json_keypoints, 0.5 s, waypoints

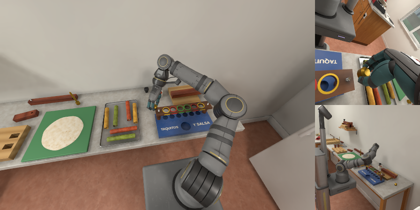R 411 89 142, 0 0 -100, -71 71 0, 20, tips 12 23 104, 17 55 105, 3 55 105. Base. Head -10 50. Camera 16 145 630, 63 -11 -77, -17 -99 0
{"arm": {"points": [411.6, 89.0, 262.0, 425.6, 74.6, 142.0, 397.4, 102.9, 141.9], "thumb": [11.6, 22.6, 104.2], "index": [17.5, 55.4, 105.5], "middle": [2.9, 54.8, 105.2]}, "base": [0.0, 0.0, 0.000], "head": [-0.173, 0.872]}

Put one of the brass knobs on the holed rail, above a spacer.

{"arm": {"points": [415.0, 66.6, 251.9, 425.2, 58.7, 131.9, 404.8, 73.8, 131.9], "thumb": [12.7, 37.5, 100.3], "index": [17.2, 45.2, 102.5], "middle": [3.5, 50.9, 103.6]}, "base": [0.0, -0.5, 0.000], "head": [-0.171, 0.872]}
